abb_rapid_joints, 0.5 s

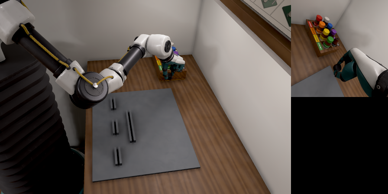R joints 5 49 95 39 -62 18, 469 -506 103, 0 0 -100, 98 -21 0, 13, tips 16 25 124, 15 63 126, 6 45 62, -10 43 56, -22 42 51. Torso joints 447. Base. Camera -311 -866 735, 63 39 -67, 55 -84 3
MoveAbsJ [4.8,49.0,95.0,38.7,-62.3,17.8], vmax, fine, tool0;
g_MoveTo 13.4;
Set_thumb [15.5,25.3,124.2];
Set_index [15.2,62.6,125.6];
Set_middle [6.1,44.9,62.3];
Set_ring [-10.0,43.2,55.7];
Set_little [-21.9,41.9,50.8];
Set_torso [446.5];
Set_base [0.0,0.0,0.0];

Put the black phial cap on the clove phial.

MoveAbsJ [34.0,32.1,72.0,30.9,-70.5,-5.3], vmax, fine, tool0;
g_MoveTo 0.0;
Set_thumb [16.7,39.2,120.4];
Set_index [17.4,48.4,121.2];
Set_middle [6.0,44.9,62.3];
Set_ring [-10.2,43.5,55.4];
Set_little [-21.3,41.2,50.9];
